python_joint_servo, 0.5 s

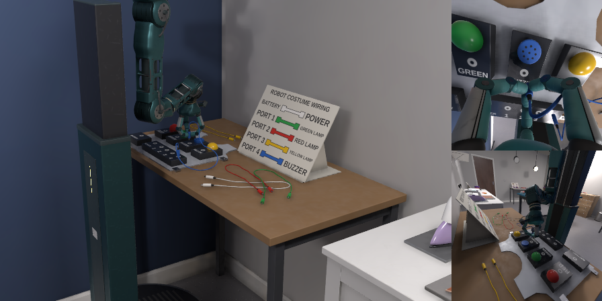R joints -25 -11 118 30 -81 132, 308 163 67, 0 0 -100, -26 -96 1, 7, tips 0 -8 134, 11 6 137, -13 7 138. Torso joints 812. Base. Camera -830 -1920 825, 50 80 -33, 85 -53 0
arm.servo_j([-0.430, -0.186, 2.055, 0.521, -1.407, 2.305])
arm.gripper.move(0.007)
arm.move_thumb(0.000, -0.008, 0.134)
arm.move_index(0.011, 0.006, 0.137)
arm.move_middle(-0.013, 0.007, 0.138)
torso.move(0.812)
base.move(0.000, 0.000, 0.000)

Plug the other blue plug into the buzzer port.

arm.servo_j([-0.526, -0.189, 2.041, 0.341, -1.243, 2.610])
arm.gripper.move(0.000)
arm.move_thumb(0.000, -0.005, 0.132)
arm.move_index(0.002, 0.001, 0.130)
arm.move_middle(-0.002, 0.001, 0.130)
